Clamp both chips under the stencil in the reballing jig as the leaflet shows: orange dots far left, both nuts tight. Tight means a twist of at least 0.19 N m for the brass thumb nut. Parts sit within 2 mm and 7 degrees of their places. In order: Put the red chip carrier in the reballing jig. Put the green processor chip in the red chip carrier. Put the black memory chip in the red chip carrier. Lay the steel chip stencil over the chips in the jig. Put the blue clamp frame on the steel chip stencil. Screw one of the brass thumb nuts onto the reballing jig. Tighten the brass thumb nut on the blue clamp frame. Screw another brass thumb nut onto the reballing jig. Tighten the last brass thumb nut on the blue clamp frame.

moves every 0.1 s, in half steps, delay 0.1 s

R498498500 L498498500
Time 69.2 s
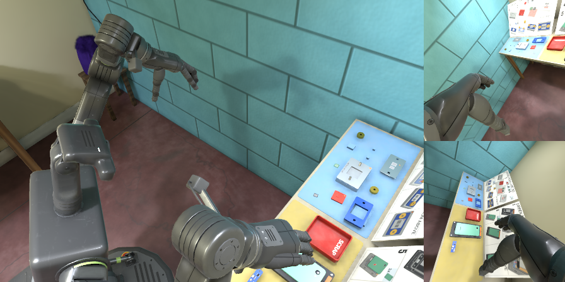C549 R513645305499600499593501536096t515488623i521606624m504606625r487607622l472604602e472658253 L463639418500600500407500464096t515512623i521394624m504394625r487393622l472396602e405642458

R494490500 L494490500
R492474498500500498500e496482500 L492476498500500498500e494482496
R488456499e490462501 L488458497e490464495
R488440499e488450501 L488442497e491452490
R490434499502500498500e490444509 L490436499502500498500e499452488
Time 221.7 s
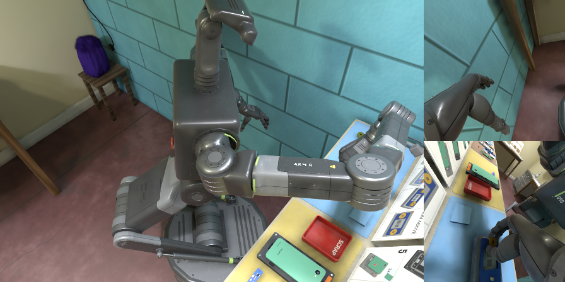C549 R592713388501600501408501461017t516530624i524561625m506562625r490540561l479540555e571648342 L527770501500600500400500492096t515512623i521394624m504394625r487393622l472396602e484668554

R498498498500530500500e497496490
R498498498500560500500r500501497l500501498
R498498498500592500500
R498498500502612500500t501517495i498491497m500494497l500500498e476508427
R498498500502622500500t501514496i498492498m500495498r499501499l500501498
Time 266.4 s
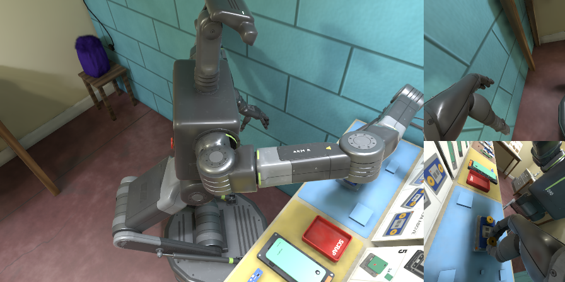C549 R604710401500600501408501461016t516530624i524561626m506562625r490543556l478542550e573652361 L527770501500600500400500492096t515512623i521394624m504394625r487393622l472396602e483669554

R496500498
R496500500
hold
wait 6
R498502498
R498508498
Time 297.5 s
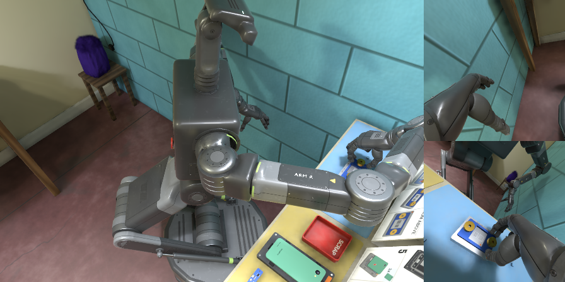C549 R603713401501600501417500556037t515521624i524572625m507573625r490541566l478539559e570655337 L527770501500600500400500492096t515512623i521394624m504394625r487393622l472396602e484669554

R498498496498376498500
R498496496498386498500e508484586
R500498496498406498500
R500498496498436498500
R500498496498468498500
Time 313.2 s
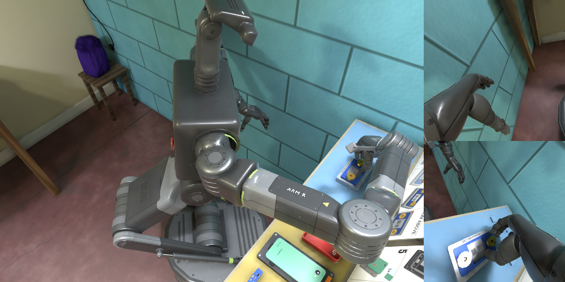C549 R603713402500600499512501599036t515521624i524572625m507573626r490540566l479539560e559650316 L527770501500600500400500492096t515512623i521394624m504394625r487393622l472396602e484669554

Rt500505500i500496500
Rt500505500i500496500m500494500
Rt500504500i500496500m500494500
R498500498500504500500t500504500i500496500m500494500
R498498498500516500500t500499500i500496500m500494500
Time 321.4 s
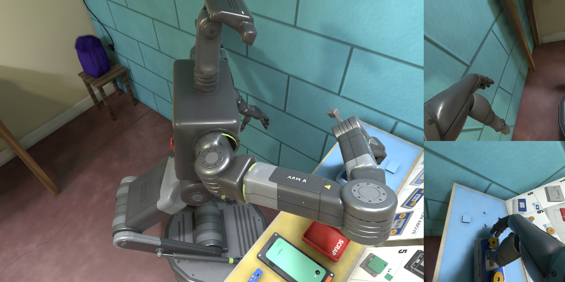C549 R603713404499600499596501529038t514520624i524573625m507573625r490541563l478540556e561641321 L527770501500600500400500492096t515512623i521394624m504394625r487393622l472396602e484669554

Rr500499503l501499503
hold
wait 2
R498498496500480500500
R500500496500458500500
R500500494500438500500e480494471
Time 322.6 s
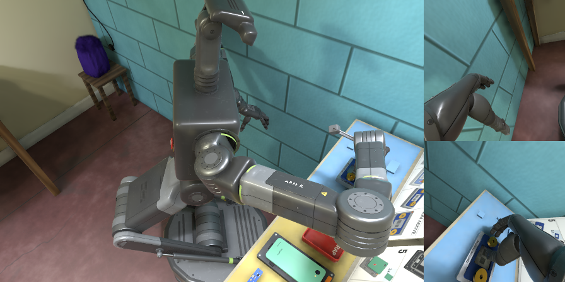C549 R603713403499600498562502579036t515521624i524572625m506573625r490540566l479539559e557640315 L527770501500600500400500492096t515512623i521394624m504394625r487393622l472396602e484668554

R500498498500434498500
R498500496500440500500t500503500i500496500m500496500
R498500498500458500500t500504500i500495500m500495500
R496500500502478500500t500504500i500494500m500495500
R498498500t500504500i500494500m500495500
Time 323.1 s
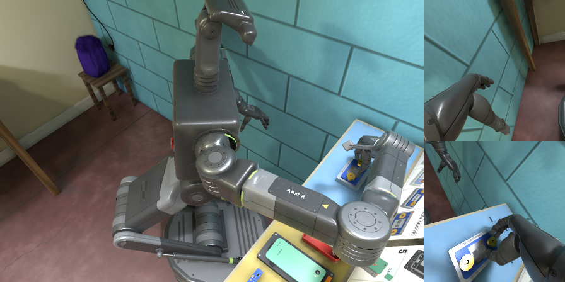C549 R602713402500600499516501599031t515523624i524569626m506570625r490540566l479539559e559651315 L527770501500600500400500492096t515512623i521394624m504394625r487393622l472396602e484669554

R498498498500498500500t500504500i500499500m500495500
Rt500504500m500495500
R500498496500504500500t500504500m500495500
R500498498500518500500t500504500m500495500
R498500498500534500500t500505500m500494500
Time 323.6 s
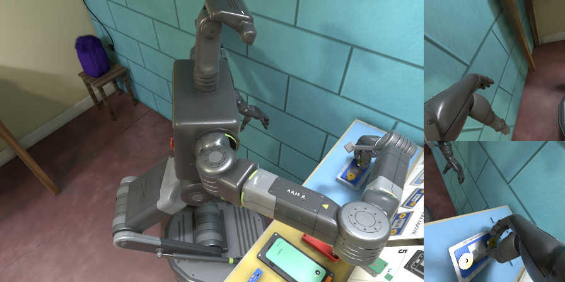C549 R602713402500600499514501599023t515528624i524568626m506563626r490540567l479539559e559652315 L527770501500600500400500492096t515512623i521394624m504394625r487393622l472396602e484669554

R496500498500550500500t500503499i500497499m500498499
R496498500500560500500t501513496i499491498m499493497r500501498l500500499
R496498500500566500500t502523492i498486496m499488494r500500497l501500497
R496498502500568500500t503528489i498485496m499485493r500500497
R496498502500568500500r500500497l501500497
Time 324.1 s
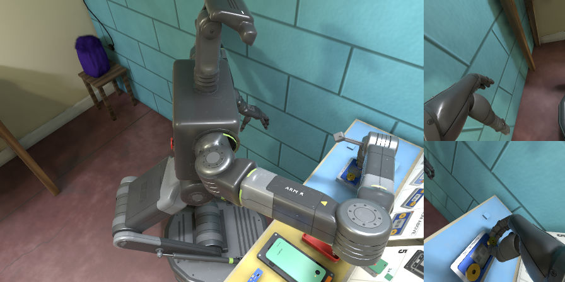C549 R603714402500600498552502585012t514534623i523562625m506559625r490540565l479539558e557645313 L527770501500600500400500492096t515512623i521394624m504394625r487393622l472396602e484669554

R496498504500568500500t507526489r500500497
R496496502500568498500t510526489r500500497l500500498
R496496504500564498500t512526489i497488495m500486493r500500497l500500498
R498496504500552500500m500485493r500500497l500500498e518494529
R498496504500538500500t515526489l500501498
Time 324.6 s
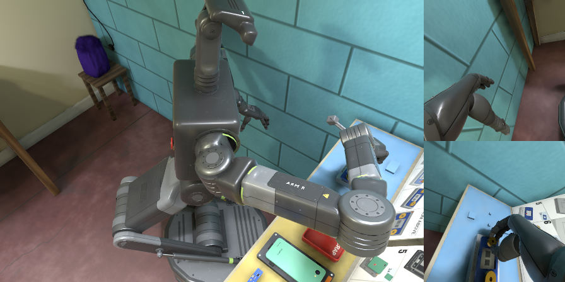C549 R603714403499600499589501545008t507536622i524560625m506558625r490540560l479539554e559643317 L527770501500600500400500492096t515512623i521394624m504394625r487393622l472396602e484669554

R496496504500520500500t516526489i498488496m498484493r500501498
Rm498488494l500501499
Rt516526489i498486495l500501499
Rt516526489i497485494r499501499
Rt514524490i497486494m499491495
Rt507511497i498493498m499496498
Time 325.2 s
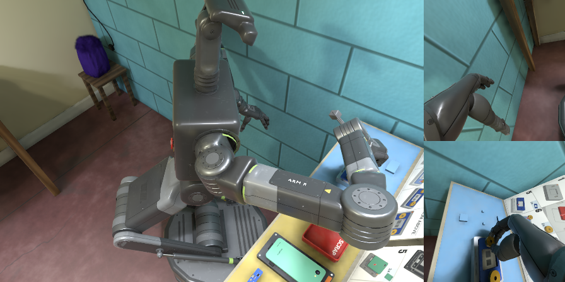C549 R604713402500600499596501528005t508537623i524561625m507553624r490542557l479541552e561642320 L527770501500600500400500492096t515512623i521394624m504394625r487393622l472396602e484668554

Rt500501500i500499500m499500500r501499501
Rt501500500i500501500m500501500
Rt502499500i500501500m501501500
Rt503499499i500502499m501501499
Rt503498499i500503499m501503499
Rt507491501i500509500m500513500r500499502l500499504
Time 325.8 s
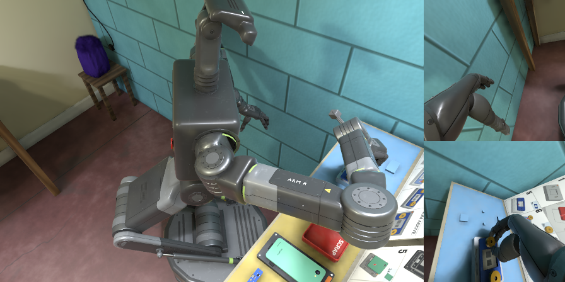C549 R604713402499600499596501528012t505533623i524563625m507557625r491541558l479541552e561642320 L527770501500600500400500492096t515512623i521394624m504394625r487393622l472396602e484668554

Rt510486502i500511501m500518500r499501505l500499503
Rt512487502i499507501m499517500r499501505
Rt505494501i499501500m500506501r499499503l501498503
Rt501500500m500498501r500499503
Rt498503500i500499500r500499503
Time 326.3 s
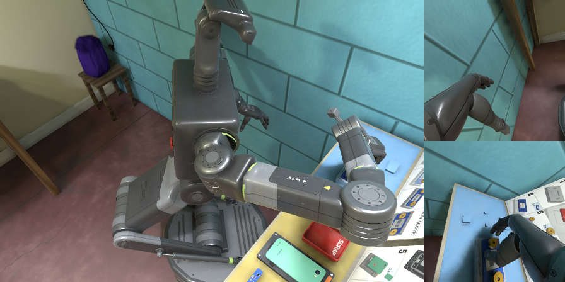C549 R603713404499600499596501529042t517518624i524573626m506577625r490541563l479539555e561642321 L527771501500600500400500492096t515512623i521394624m504394625r487393622l472396602e484668554

Rl500500502
Rt499501500
hold
Rl500501501
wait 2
R498498496500480500500
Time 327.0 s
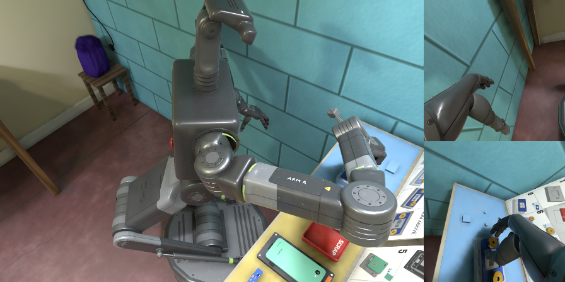C549 R603713403499600499596501529037t515521624i524572626m507573625r490540566l479539559e561642321 L527770501500600500400500492096t515512623i521394624m504394625r487393622l472396602e484668554

R500500496500458500500
R500500496500438500500e480496469
R500500494500428500500e481484475
R500496496500424500500
R502494498502428500500
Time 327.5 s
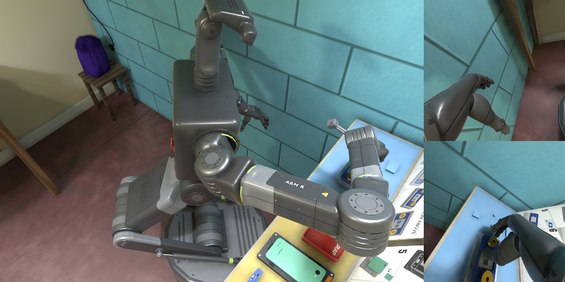C549 R603714403499600498575502566037t515521624i524572626m507573625r490540566l479539559e558641316 L527771501500600500400500492096t515512623i521394624m504394625r487393622l472396602e484669554

R500496500502430500500
R500498500502430500500e503558490
R498498498502432500500
R498500496502438500500t500503500i500495500m500496500
R498498498500458498500t500504500i500494500m500495500
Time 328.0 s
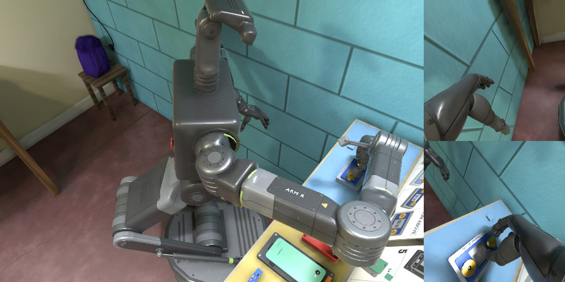C549 R603713402500600499527501596036t515521624i524572626m507573625r490540566l479539559e558649314 L527770501500600500400500492096t515512623i521394624m504394625r487393622l472396602e484668554

R498498500500478500500t500504500i500494500m500495500
R498496500500492500500t500504500i500494500m500495500
R498498498t500504500i500494500m500495500
Rt500504500i500494500m500495500
R498500498500504500500t500504500i500494500m500495500
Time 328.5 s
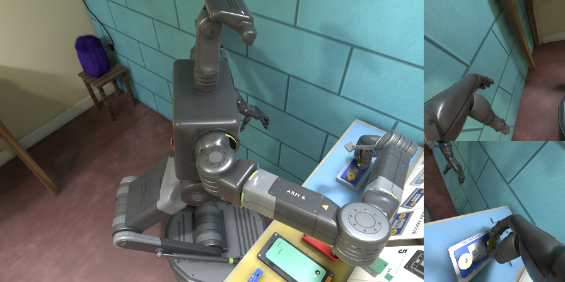C549 R602713402500600499513501599021t515527624i524562626m507564625r490540566l479539559e559653315 L527770501500600500400500492096t515512623i521394624m504394625r487393622l472396602e484669554

R498500498500518500500t500499500i500499500m500495500
R498500498500534500500t501508498i499495498m500496498
R498500498500552500500t502520494i498491496m499492496r500501498l500500498
R498498498500562500500t503530489i497486494m499487493r500500497
R498498498500566498500t504524492i498489496m499489495r500500497l501500497
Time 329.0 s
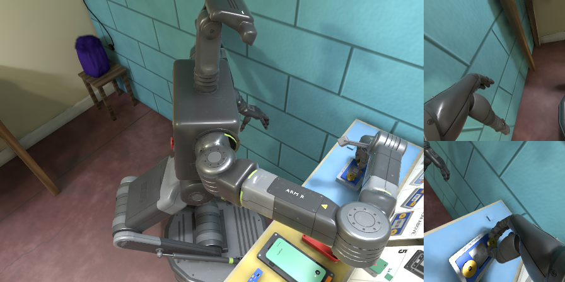C549 R602713403500600499537501593016t514529624i524559625m506562625r490540565l479539558e558650314 L527771501500600500400500492096t515512623i521394624m504394625r487393622l472396602e484669554

R500498500500568498500t505519494i498491497m499490496r500500497
R500496500500568500500t508521493i498490497m499488495r500500497l501501498
R500496500500568500500t510524491i498490496m499486494r500500497l500501498
R502498498500570500500t512527490i498489496m500485493r500500497l500500498
R502498498500566500500t513527489m500484492l500500498e517494527
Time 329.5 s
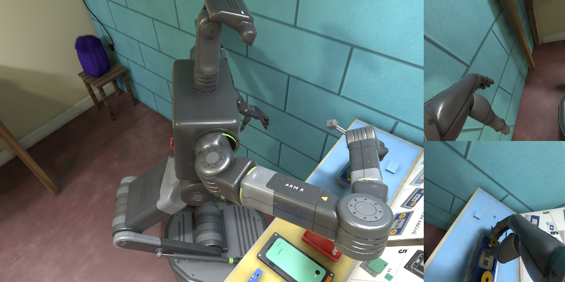C549 R602713404499600499580501560014t512531623i524557624m506564626r490540560l479540555e558644315 L527771501500600500400500492096t515512623i521394624m504394625r487393622l472396602e484669554

R504498496500556500500t507527489i497489496m499481491r500501497l500501498
R506498494500540498500t501523491m498479490l500501498
R503498490498522500500t495516493i498491496m499483493
R499500488498510500500i499490496r500501499l500501499
Rt495515494i499488496m500485494l500501499
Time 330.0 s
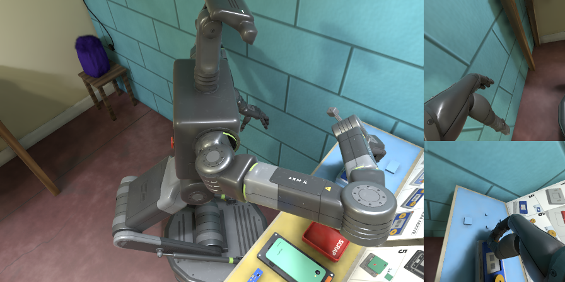C549 R603713405500600500595501530000t524545620i522554624m506560625r490541557l478541552e561644321 L527771501500600500400500492096t515512623i521394624m504394625r487393622l472396602e484669554

Rm499484493r499502499
Rt496515494
Rt495509496i497492496m500488494r500500501l500500501
Rt492494501i498504499m500499497l501499504
Rt491480504i500513501m500509499r500498505l501498507
Rt491476504i502517501m500512499r500498508l500499504
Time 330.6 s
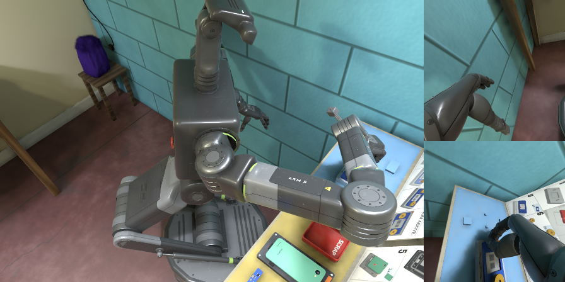C549 R603713405500600500596500529000t524545620i523555625m507561626r490542557l478541552e561644321 L527771501500600500400500492096t515512623i521394624m504394625r487393622l472396602e484669554

Rt488472505i500513501m500511501r500499507
Rt487473503m500505501l500500502
Rt495490500i499502500r500500502l500500502
Rt501501500r500500501
R498498500t503506500l500499501
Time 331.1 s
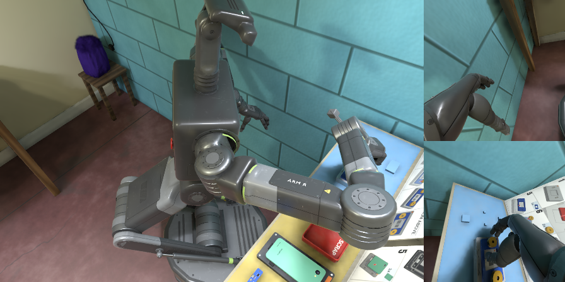C549 R603713403500600499596501528043t512515624i523572626m507573626r490540565l478540558e561644320 L527770501500600500400500492096t515512623i521394624m504394625r487393622l472396602e484669554

Rl501499501
Rt501503500
hold
hold
R500498496500480500500
R500498496500458500500
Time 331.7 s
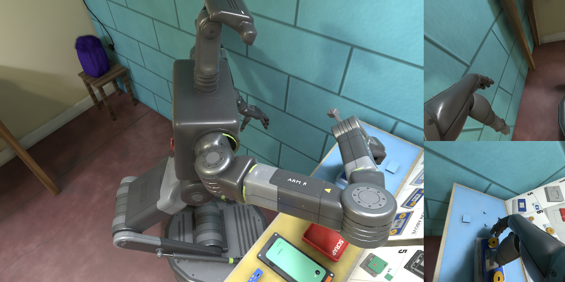C549 R603713404500600499596501529037t515521625i524572626m507573626r490540566l479539559e561644321 L527770501500600500400500492096t515512623i521394624m504394625r487393622l472396602e484669554

R502498494500438500500e478492467
R500498494500428502500e481482477
R500498494502424502500
R502496496502424500500
R502498498502426498500
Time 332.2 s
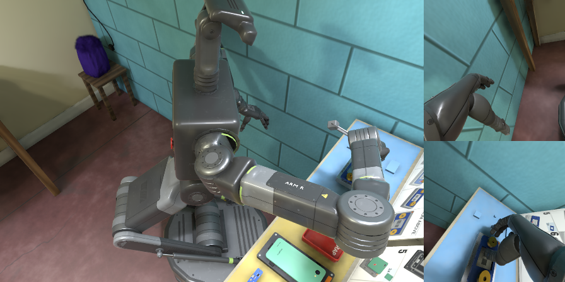C549 R603713403499600498571502570037t515521625i524572626m507573626r490540566l479539559e557642315 L527770501500600500400500492096t515512623i521394624m504394625r487393622l472396602e484668554

R500498500502428498500e504554492
R498498500500432500500
R498500498500440500500t500505500i500495500m500494500
R498496500500460500500i500494500
R498498498500480500500t500505500i500494500m500494500
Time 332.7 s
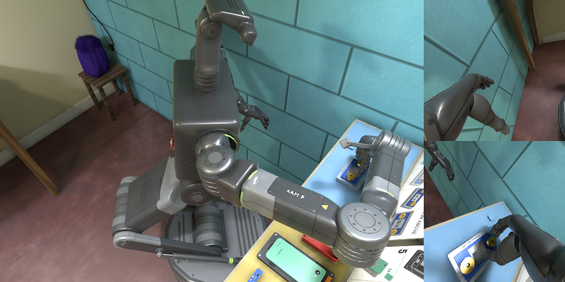C549 R603713402500600498522501598035t515522625i524571626m507572626r490540566l479539559e558651314 L527770501500600500400500492096t515512623i521394624m504394625r487393622l472396602e484669554

R498498498500492500500t500505500i500494500m500494500
Rt500504500i500494500m500494500
Rt500505500i500494500m500494500
R500498498500506500500t500501499i500498499m500498499
R500500498500520500500t501510497i499495498m499495497r500500499l500500499
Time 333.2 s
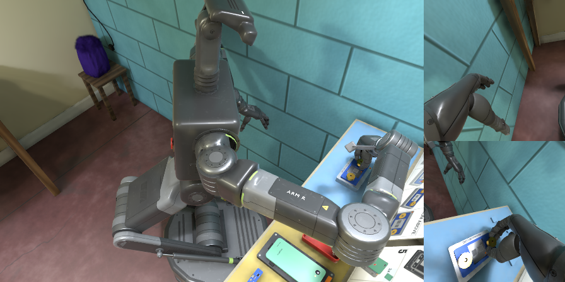C549 R603713402500600499512501599020t515528625i524562626m507563626r490540566l479539559e559653315 L527770501500600500400500492096t515512623i521394624m504394625r487393622l472396602e484669554

R498500498500536500500t502522493i498490496m499490495r500500497l500500497
R498498498500552498500t503531488i498485494m499486493
R498496500500562498500t504529489i498486495r500500497l501500497
R498496500502568500500i497486495m499486494r500500497l501501498
R500496500502568500500r500500497l501501498
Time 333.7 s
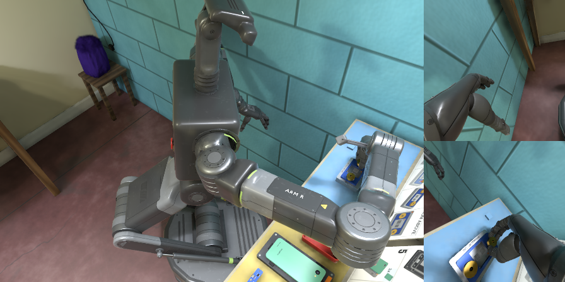C549 R603713402500600498543502590015t512531624i525560625m506562625r490540563l479539556e557648313 L527770501500600500400500492096t515512623i521394624m504394625r487393622l472396602e484669554

R500496500500568500500t509528489r500500497l500500498
R500498500500570500500
R502498500500570500500t514528490m500484493r500501497l500500498
R502496498500566500500
R502498498500552500500t517528489l500501498
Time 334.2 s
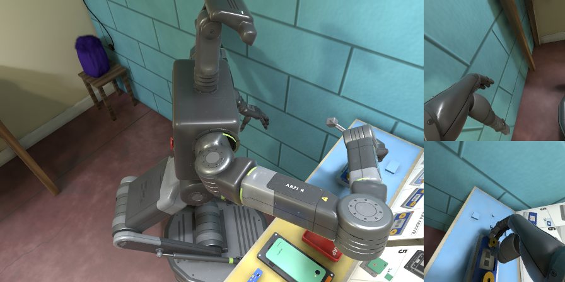C549 R603713403499600499584501554014t506531623i524558624m506562625r490540559l479540553e559645316 L527770501500600500400500492096t515512623i521394624m504394625r487393622l472396602e484669554

R502498498500538500500t518528489m499483492r499501499
R500498498500520500500e509494518
Rt517529488i497486495m500488494r500501499l500501499
hold
hold
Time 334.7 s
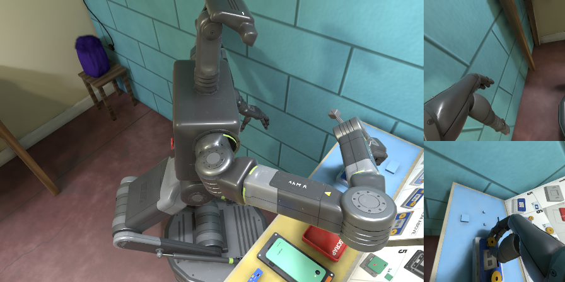C549 R604713403499600499596501529013t509531623i524560625m505558624r490541557l478541551e561645320 L527770501500600500400500492096t515512623i521394624m504394625r487393622l472396602e484669554

Rt511518494i498490496m499494497
Rt502503499i500498499m499499499
Rt500499500i500501500m499500500
Rt500499500m500501500
Rt501499500i500502500m500502500
Rt502498500i500503500m500502500
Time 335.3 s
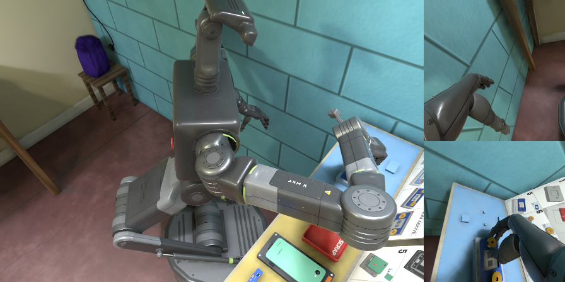C549 R604713403499600499596501529018t507528623i524562625m505561625r490542556l478542551e561645320 L527770501500600500400500492096t515512623i521394624m504394625r487393622l472396602e484669554

Rt504494500i500507500m501508500r500499502l500499501
Rt507491500i500509500m501512500r500499504l501498505
Rt506494501m501511500l500499504
Rt503498501m500505501r500499506l500499503
Rm500500501l500500502
